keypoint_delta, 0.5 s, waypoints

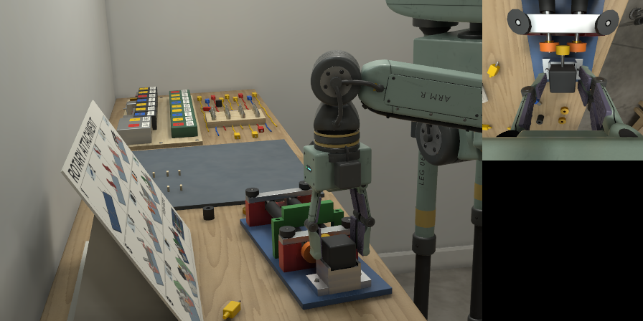R 123 403 903, 0 100 0, 97 0 26, 56. Base. Camera 483, -1 29 96, 100 5 0

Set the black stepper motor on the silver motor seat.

R514409502 B500500500
